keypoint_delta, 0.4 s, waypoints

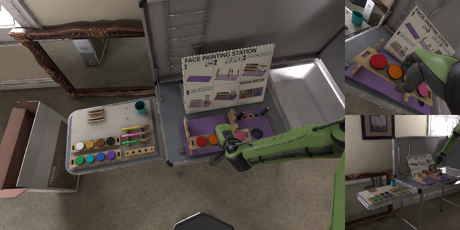R 181 769 233, 9 99 8, -14 -7 99, 47, tips 14 14 124, 24 77 125, 6 77 125, -10 43 56. Base. Camera 1691, -2 91 41, 100 2 0

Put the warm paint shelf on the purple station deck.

R507554515481498497480506467t502524495i498490499m499487497r500499501 B500500500
